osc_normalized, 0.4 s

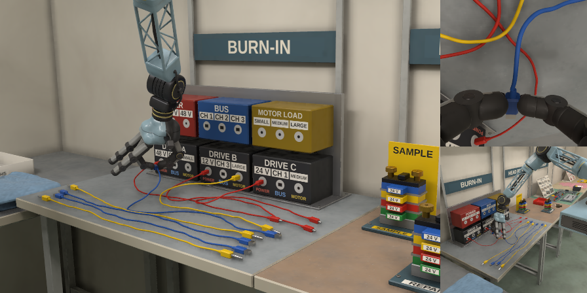R 762 146 931, 6 37 -93, -95 31 7, 8, tips 0 -18 157, 30 126 156, 0 14 160, -30 124 158. Camera -127 -1266 1330, 62 76 -20, 77 -63 -3

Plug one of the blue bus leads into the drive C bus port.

[0.193, -0.565, 0.006, -0.007, -0.014, -0.461, 1.00, 0.000, 0.000, 0.000, 0.000, 0.000, 0.000, 0.000, 0.000, 0.000, 0.000, 0.000, 0.000]
